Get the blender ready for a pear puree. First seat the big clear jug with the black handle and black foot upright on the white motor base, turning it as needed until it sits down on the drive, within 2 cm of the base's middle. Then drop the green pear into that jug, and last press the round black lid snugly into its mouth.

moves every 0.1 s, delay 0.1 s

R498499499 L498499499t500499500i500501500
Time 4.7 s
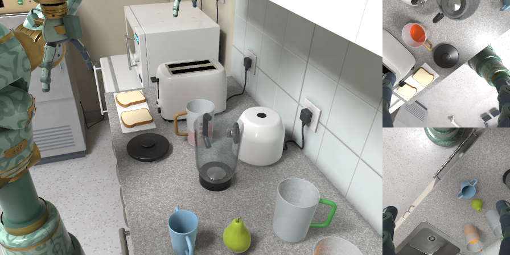C534 R447563381500600500546500589083t500451596i500549597e401533338 L493559467500600500453500412083t500550596i500451597e435530487

L498503499499498499500t500490500i500512500
L498509499497494499500t500488500
R498500500 L498515499495490497500t500489500i500511500
L498520499494487495500t500492499i500510499
L496523499493485494500t500494500i500511500
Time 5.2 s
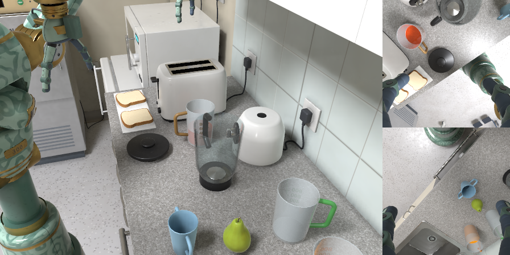C534 R447563381500600500546500589083t500451596i500549597e401533338 L493565466505600494466496406061t500536597i500464597e433533492

L495524499492485494500t500495500i500510500
L495525499491485493500t500495500i500505500
L495526499491485493500t500494500i500503500
L496528498491485494500t500500501i500508499
L497530497491485494500t500487498i500527492
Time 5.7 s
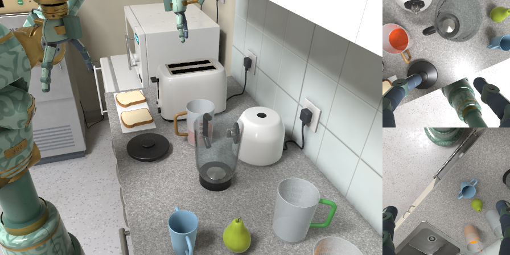C534 R447563381500600500546500589083t500450596i500549597e401533338 L492580466520596481492483402043t500529597i500474597e427541502

L499531496491485496500t500499500i500501500
L501532496491485498500i500496501
L504532495491484500500t500503500i500486503e505505501
L506531493491484501500
L507529493492484502500
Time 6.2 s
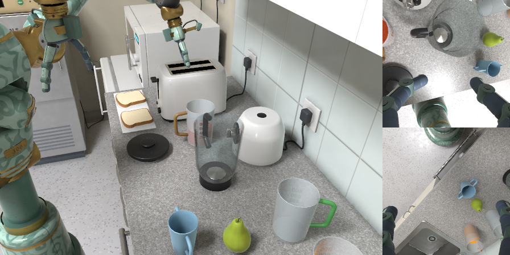C534 R447563381500600500546500589083t500451596i500549597e402533338 L495597463530592473520466408039t500526596i500476597e427546505

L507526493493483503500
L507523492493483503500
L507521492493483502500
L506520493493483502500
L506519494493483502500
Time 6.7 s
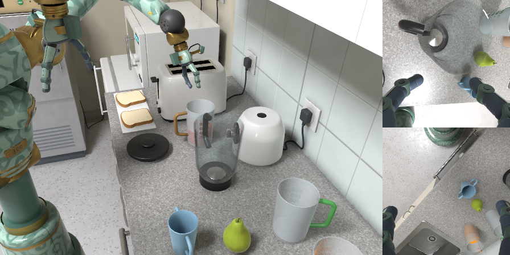C534 R447563381500600500546500589083t500451596i500549597e401533338 L500610459534589471549456424040t500526596i500475597e434549503

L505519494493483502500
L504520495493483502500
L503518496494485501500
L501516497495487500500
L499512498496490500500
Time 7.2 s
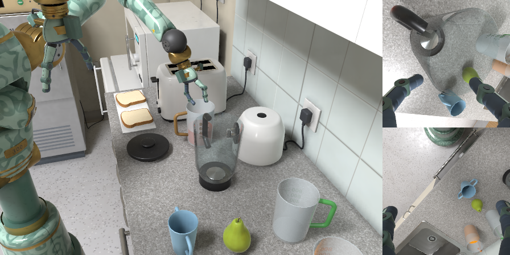C534 R447563381500600500546500589083t500451596i500549597e401533338 L503621457541587471569450447040t500526596i500475597e440550500

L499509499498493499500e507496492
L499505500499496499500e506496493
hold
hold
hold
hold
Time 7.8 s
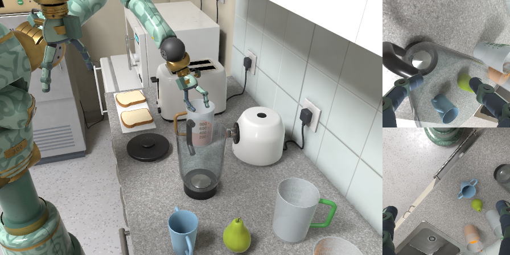C534 R447563381500600500546500589083t500451596i500549597e401533338 L503624457543586472572449453040t500526596i500475597e442548497

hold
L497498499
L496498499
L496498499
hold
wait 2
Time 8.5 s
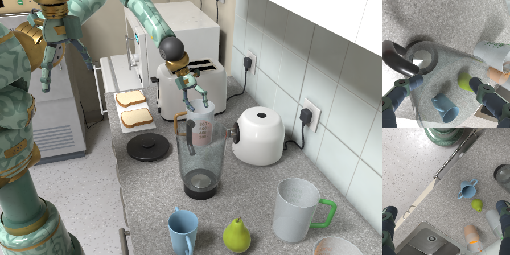C534 R447563381500600500546500589083t500451596i500549597e401533338 L502623457543586472572449453040t500526596i500475597e442548497

L494488497500500499500
L489478493500500498500
L482480488500501497500
L476490484
L476502483500500500500
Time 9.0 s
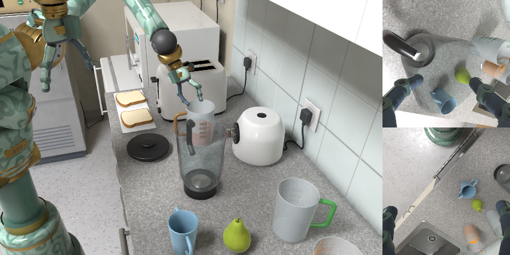C534 R446563381500600500546500589083t500451596i500549597e401533338 L496617452545584472570447452040t500526596i500475597e438539494

L479512484500500502500
L486516489500499503500
L493515494
L496509497
hold
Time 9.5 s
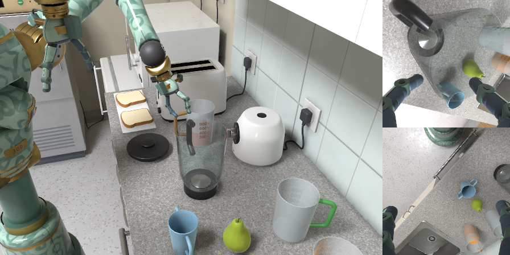C534 R447563381500600500546500589083t500450596i500549597e402533338 L490623447543586472572449453040t500526596i500475597e440547498

hold
hold
L499516501t500495500i500505500
L499532501
L498534501t500495500i500505500e508540510
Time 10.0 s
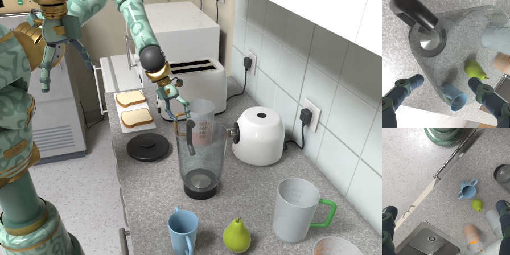C534 R447563381500600500546500589083t500450596i500549597e402533338 L490630447543586472572449453034t500523596i500477597e442556501

R498499500 L498527500t500495500i500505500e505534507
L498520499t500495500i500505500e502528506
L498514499t500495500i500505500e501522504
L498507500t500495500i500505500
Lt500495500i500505500
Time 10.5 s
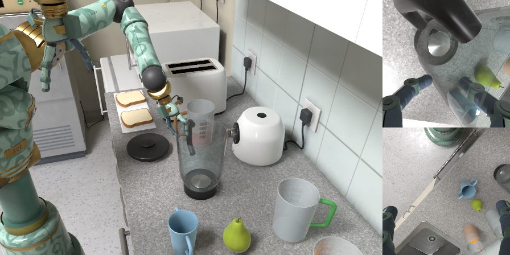C534 R447563381500600500546500589083t500450596i500549597e401533338 L490641447543586472572449453020t500515596i500484597e443568503

Lt500495500i500505500
L498499500t500495500i500505500
Lt500495500i500506500
Lt500495500i500506500
Lt500501500i500506500
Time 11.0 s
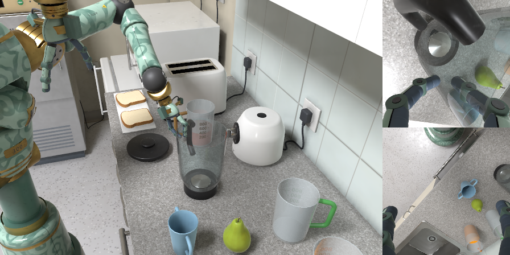C534 R447563381500600500546500589083t500450596i500549597e401533338 L490641447543586472572449453007t500509597i500491597e443569504

Lt500501500i500506500
Lt500499499
Lt500488496i500513493
Lt500477486i500527477
Lt500470475i500534458
Lt500471474i500534456
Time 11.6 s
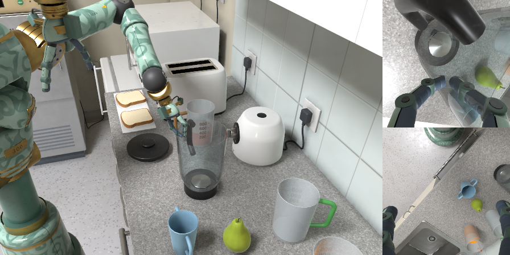C534 R447563381500600500546500589083t500450596i500549597e401533338 L490641447543586472572449453000t500507596i500496596e443569503

Lt500471474i500535455
Lt500471475
hold
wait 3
L498497499
hold
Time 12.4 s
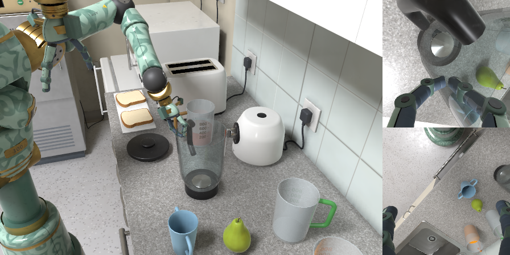C534 R447563381500600500546500589083t500450596i500549597e401533338 L490641447542586473572450453000t500506595i500496596e444569503

L498497500
L498497500
hold
L498494500499499499500
L499488500499498499500
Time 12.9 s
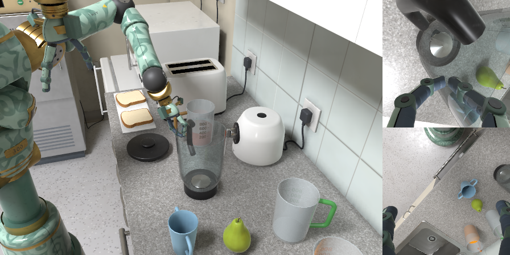C534 R447563381500600500546500589083t500450596i500549597e401533338 L490641447542586473572450453000t500506595i500496596e444568503

L501479501499496498500
L503470502499494498500
L507463505499492498500
L513459509499490498500e493464490
L517459512499489498500e493465487
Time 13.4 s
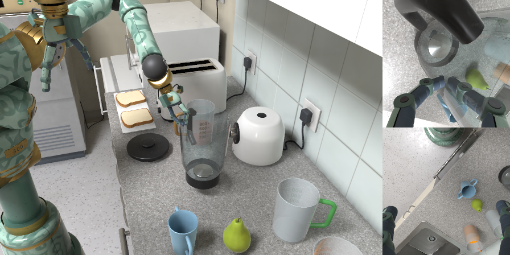C534 R447563381500600500546500589083t500450596i500549597e401533338 L493628449545586477577449461000t500506595i500496597e441552500

L520461514499489498500e493471488
L522463515499489498500e495479490
L523464516500490498500e496486493
L524465517500492498500e497494498
L523466519499494498500e498501502
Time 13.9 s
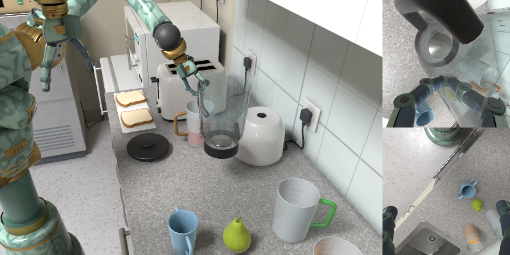C534 R447563381500600500546500589083t500450596i500549597e401533338 L506609458550586486583448477000t500506595i500496597e438541496

L524468521499496498500
L525472524499497497500
L527479526500496497500
L528484528500496498500
L528490529500495498500
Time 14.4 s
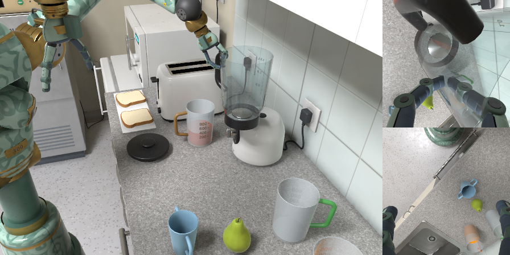C534 R447563381500600500546500589083t500450596i500549597e401533338 L521596471552585490583447484000t500506595i500496597e441546497

L528495529500494498500
L525500524500494497500
L520504518499494497500
L514506511499495498500
L508506505500497498500
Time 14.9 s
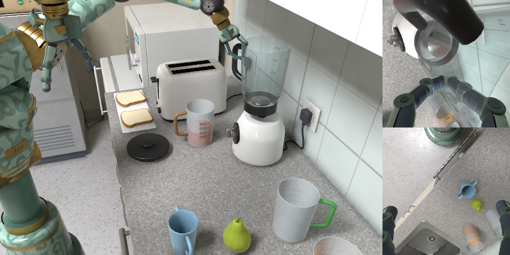C534 R447563381500600500546500589083t500450596i500549597e401533338 L535597484553584494584447493000t500506595i500496597e449552493

L503503501t500472476i500536453
L499500500i500536455
hold
L497497500500500498500
L497496499
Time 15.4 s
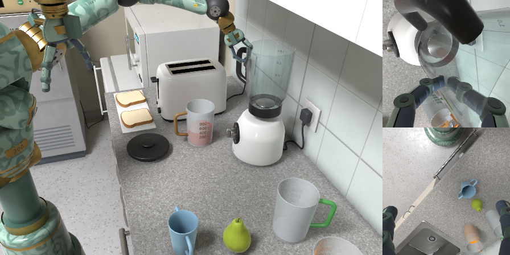C534 R447563381500600500546500589083t500450596i500549597e401533338 L537600485554584495584446494000t500506595i500495597e451553492

L497496499500500497500
hold
hold
L497501499500499499500
L497504499500499500500
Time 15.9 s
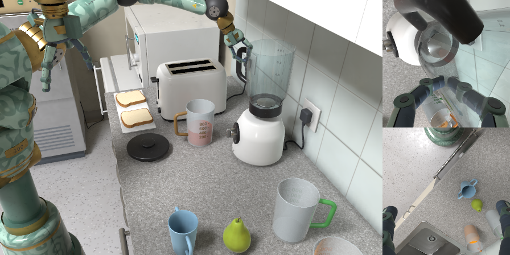C534 R447563381500600500546500589083t500450596i500549597e401533338 L537600485554584495584445494000t500506595i500496597e451553492

L498505499501500500500
L498503500
L497501500500500499500
L496500499
hold
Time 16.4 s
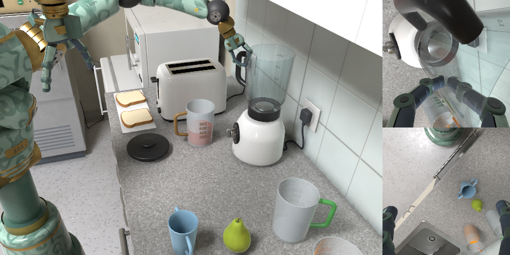C534 R447563381500600500546500589083t500450596i500549597e401533338 L537603485553585496585447494000t500506595i500496597e452554492

hold
hold
L496497497
L494497495t500472477i500535454
L494497495
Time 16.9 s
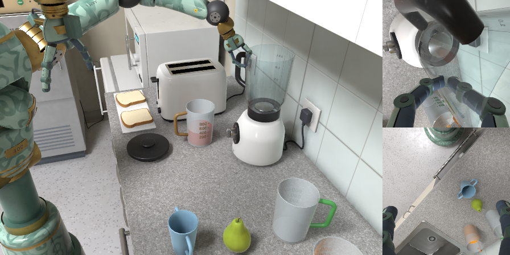C534 R447563381500600500546500589083t500450596i500549597e401533338 L537604484553585496585447494000t500506595i500496596e451553492

L494498496
L496499497
L497500498
L497500499500500499500
hold
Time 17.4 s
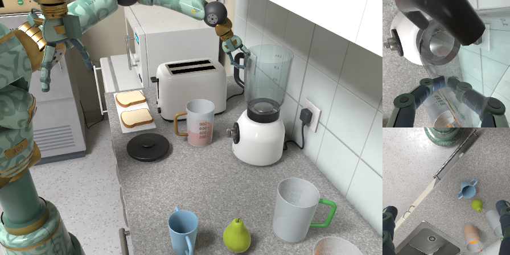C534 R446563381500600500546500589083t500450596i500549597e401533338 L535604482553585496585447494000t500506596i500496596e451553492

hold
hold
L500501500500500501500t500484490i500525481
L501501501t500501500i500501500
L501500501t500502500i500497500
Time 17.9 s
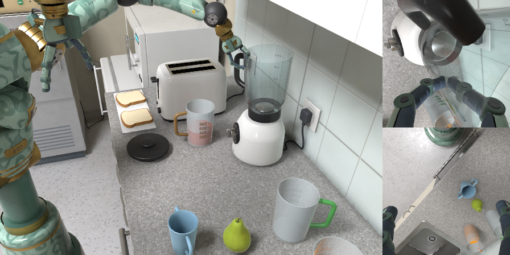C534 R446563381500600500546500589083t500450596i500549597e401533338 L536604483552586497585448494000t500507596i500497596e452553491

L501501501500500499500t500503500i500495501
L501500501t500509500i500487501
L500498501t500524499i500475500
L498493500501503498500t500539497i500467500
L497487499503506497500t500544493i500465500
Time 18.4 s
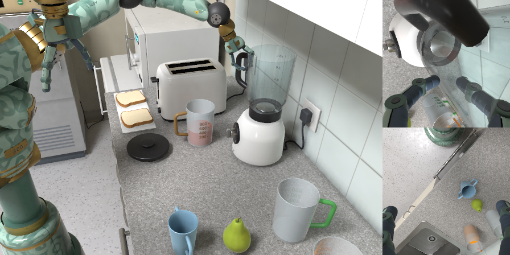C534 R447563381500600500546500589083t500450596i500549597e401533338 L538604483552585496585447494032t500524596i500481597e452554491

L495482498504509496500t500522498
L493479497504512495500t500505501
L491480495505514493500t500494503
L490482493505515492500t500495502
L489486491505516492500t500497501
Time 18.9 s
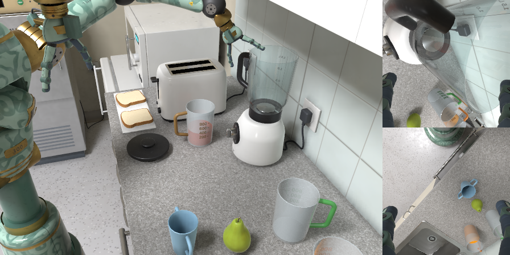C534 R447563381500600500546500589083t500450596i500549597e401533338 L535595482559580491576441473083t500552596i500451597e446553496

L487491489505517492500
L486495488505517492500
L486499487504516492500
L486503485504516492500
L485505484504516491500
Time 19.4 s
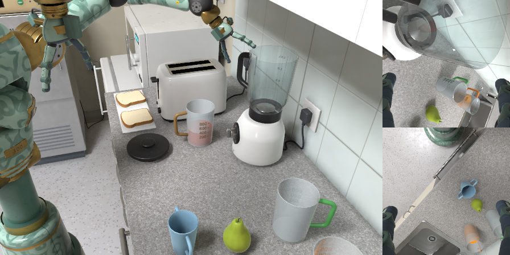C534 R447563381500600500546500589083t500450596i500549597e401533338 L530592475566572479554435447083t500550596i500451597e440558503

L484508483504517491500
L484510482504517492500
L485513481504516492500
L486514481504516491500
L486516480504516491500
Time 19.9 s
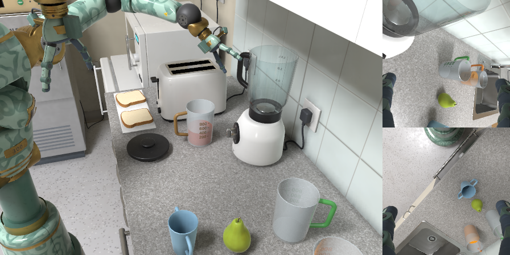C534 R447563381500600500546500589083t500450596i500549597e401533338 L523598466568564463524433429083t500550596i500451597e436562507

L486518479503516492500
L487520478504517492500
L489522477504517491500
L490524475505516491500
L490526473505515491500
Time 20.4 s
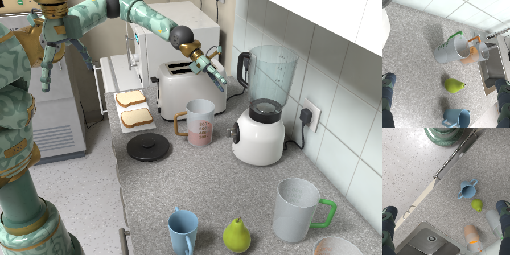C534 R447563381500600500546500589083t500450596i500549597e401533338 L517609454563556447490438422083t500550596i500451597e438569507

L491527471506515491500
L493528469507515491500
L495529467507515492500
L496530466508515492500
L496531464509514491500
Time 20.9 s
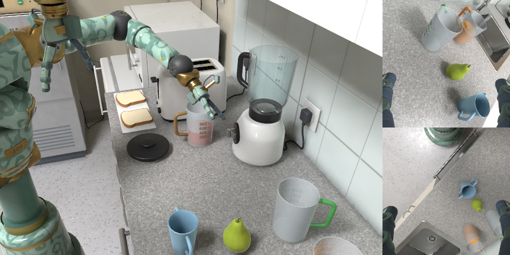C534 R447563381500600500546500589083t500450596i500549597e401533338 L514625437555554437459452423083t500550596i500451597e444589502

L497531462509514491500
L499531461509514491500
L500531461510513491500
L501531462510513491500
L501531463510513491500
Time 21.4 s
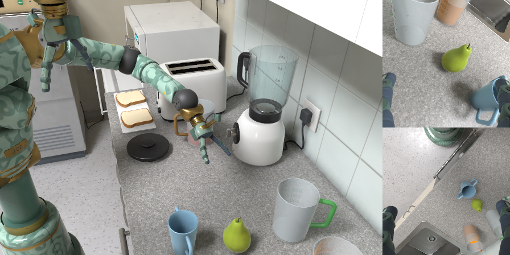C534 R447563381500600500546500589083t500450596i500549597e401533338 L515643417548558434434474430083t500550596i500451597e450608487

L502531465509513491500
L503529468509513491500
L503525474508512493500
L503519481506510494500
L502513488503507496500
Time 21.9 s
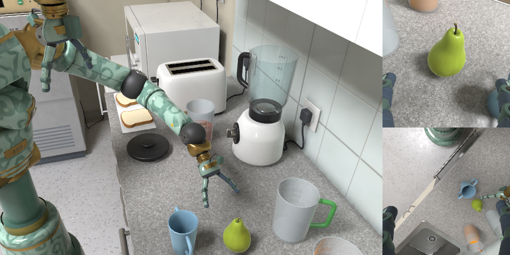C534 R447563381500600500546500589083t500450596i500549597e401533338 L517659400540562433416495445083t500550596i500451597e455616470

L501508493502504498500
L500503497501502499500
hold
L498499500
hold
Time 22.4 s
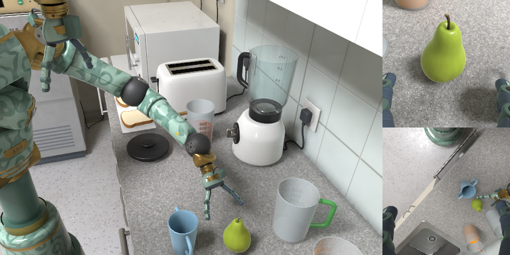C534 R447563381500600500546500589083t500450596i500549597e401533338 L518662397538562432413499450083t500550596i500451597e455617466

hold
hold
L498499500
L498500500
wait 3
L507513488498496498500t500495500i500505500
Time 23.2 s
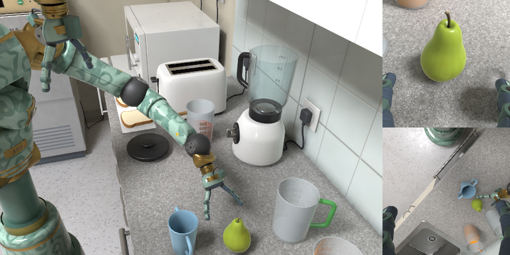C534 R447563381500600500546500589083t500450596i500549597e401533338 L518662398538562432413499450083t500550596i500451597e455617466

L515526477497492497500
L514525476497492497500t500495500
L509517483498494498500t500496500i500503500
L505511491499496499500t500496500i500504500
L502506495499498499500
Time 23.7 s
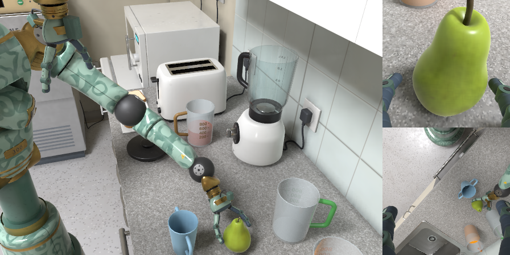C534 R447563381500600500546500589083t500450596i500549597e401532338 L525674388548558434420499440074t500542597i500457597e455621445

Lt500497500i500504500
Lt500497500i500504500
hold
Lt500502500i500504500
hold
Li500504500
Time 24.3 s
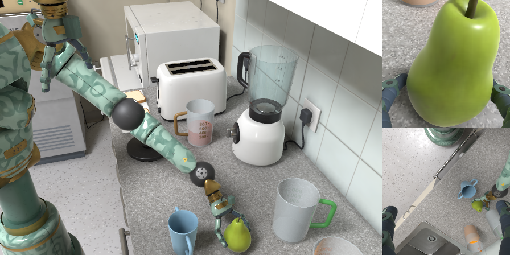C534 R447563381500600500546500589083t500450596i500549597e401533338 L526675388549557434420499440066t500541597i500464597e454621442

Li500504500
hold
Lt500496500
Lt500487501i500515500
Lt500479500i500527496
Lt500474498i500536491
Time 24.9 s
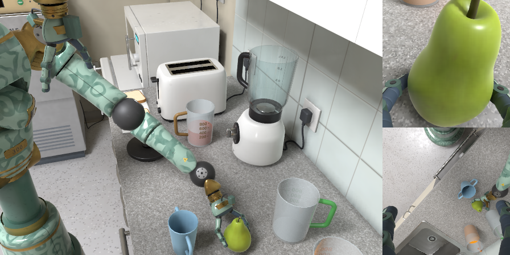C534 R447563381500600500546500589083t500450596i500549597e401533338 L526675388549557434420499440060t500538597i500467597e454621442

Lt500475497
L497497500t500473496i500536489
Lt500474496i500535489
hold
hold
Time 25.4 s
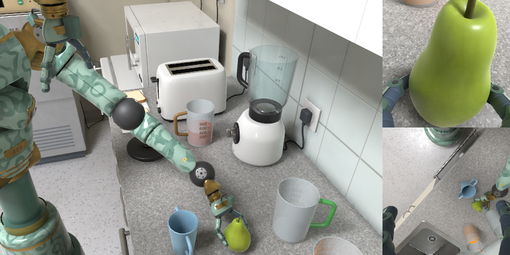C534 R447563381500600500546500589083t500450596i500549597e401533338 L526674388549557434420499440056t500535597i500468597e454621443

hold
L497494502500499500500
L497489504
L499480508
L501472512
L504463520499500500500
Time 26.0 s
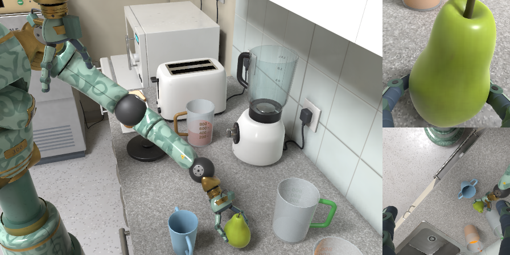C534 R447563381500600500546500589083t500450596i500549597e401532338 L526669390550557435421500439055t500535597i500468597e456619453

L508456527
L512453531499500500500
L513454532498500500500
L513455533
L514455533499499499500
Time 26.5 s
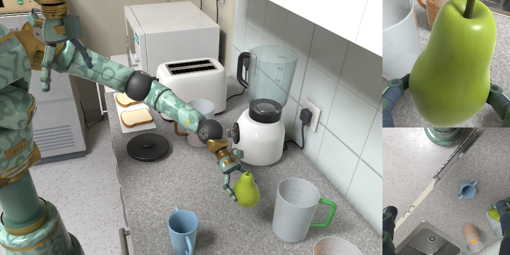C534 R447563381500600500546500589083t500450596i500549597e401533338 L532646405549556433421498439055t500535597i500468597e459609470

L513455532
L511455531499498499500
L510453531498497499500
L509453531499496499500
L508453530499495499500
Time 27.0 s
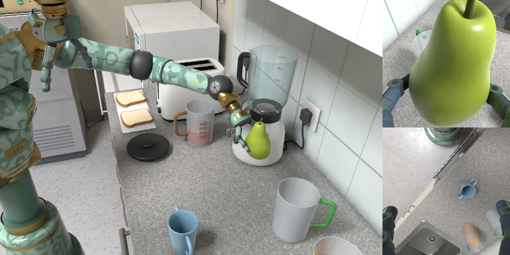C534 R447563381500600500546500589083t500450596i500549597e401533338 L539622423553554434423498436055t500535597i500468597e460598481

L507453530499495498500
L506453531499494498500
L505453532499493498500
L505455533499492498500
L505457535499492498500
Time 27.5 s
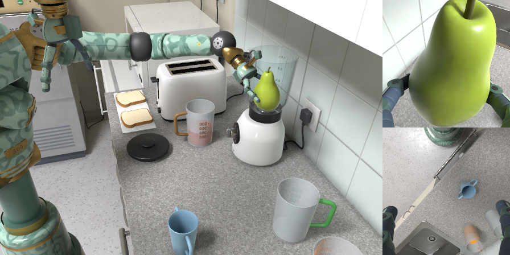C534 R447563381500600500546500589083t500450596i500549597e401533338 L544598440561551440430499428055t500535597i500468597e458588487

L505460538499492499500
L506465542500491499500
L508476547501491499500
L509487550501491500500
L510502549501492501500
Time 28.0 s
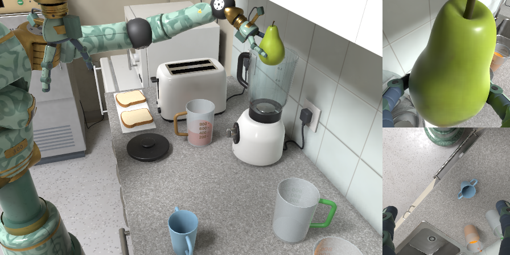C534 R447563381500600500546500589083t500450596i500549597e401533338 L548581464571550450443500418055t500535597i500468597e458581489

L510515544501493501500
L509524531501495501500
L506527518501496501500
L503523508
L500517503500498500500
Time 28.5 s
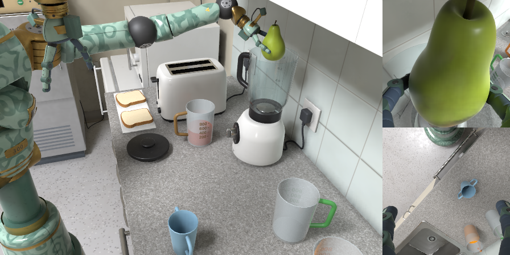C534 R447563381500600500546500589083t500450596i500549597e401533338 L554592482575552459452500412055t500535597i500468597e461581485

L498508499
L497501499
hold
hold
hold
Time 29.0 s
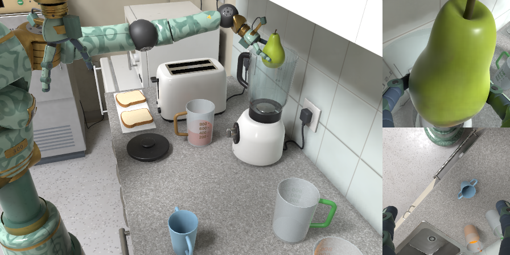C534 R447563381500600500546500589083t500450596i500549597e401533338 L555595482575552459453499412055t500535597i500468597e461582485

hold
L496499498
L496499497
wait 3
Lt500488500i500520498
Lt500500499i500500501
Lt500502500i500498500
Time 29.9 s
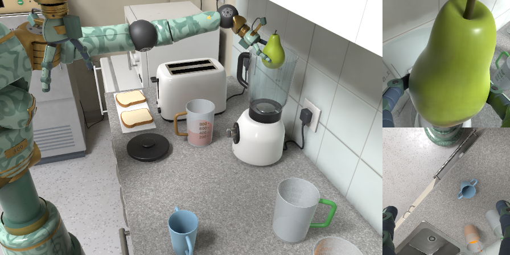C534 R447563381500600500546500589083t500450596i500549597e401533338 L555595482575552459453500412056t500535597i500468597e461582485

Lt500504500i500496500
Lt500509500i500491499
Lt500507500
Lt500504500
hold
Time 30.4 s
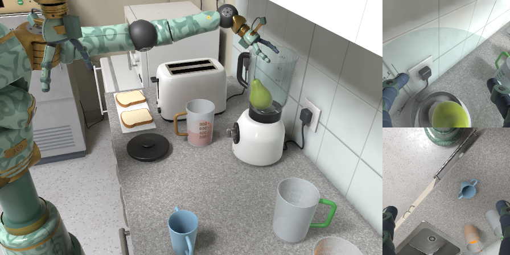C534 R447563381500600500546500589083t500450596i500549597e401533338 L555595482575552459453500412074t500544596i500459597e461582485

Lt500499500
hold
hold
hold
L494496501
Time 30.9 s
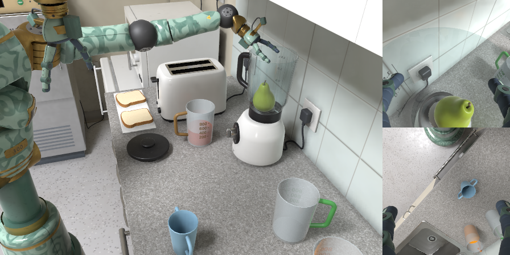C534 R447563381500600500546500589083t500450596i500549597e401533338 L555595482575552459453500412075t500543596i500458597e461582485

L489491503500499499500
L480484507500498498500
L469476509499498498500
L459474509499497498500
L452476507499496498500
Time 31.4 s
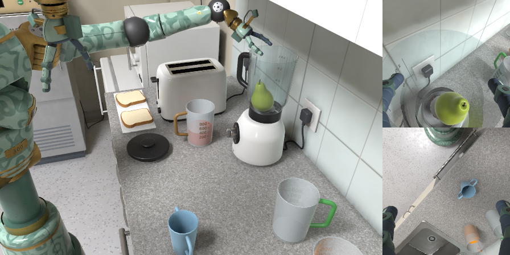C534 R447563381500600500546500589083t500450596i500549597e401533338 L545588485578550461455500411075t500543596i500457597e447580501

L447487502498495498500e445453535
L445502499498493498500
L447516500498492498500
L452526500498492497500
L458530499498492497500
